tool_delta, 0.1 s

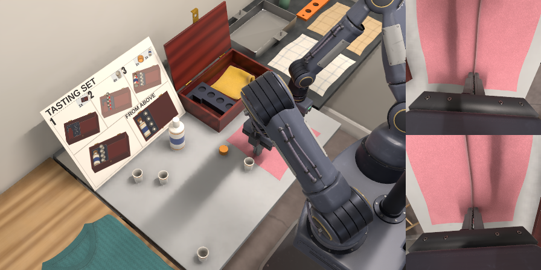R 308 1135 931, 0 100 0, -74 0 67, 2. L 187 1136 799, 0 100 0, 74 0 -67, 2. Base. Camera 1149, 1 80 61, 100 -1 0

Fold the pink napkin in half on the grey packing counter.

R499503486500500500503 L500497486500500500498 B500500500
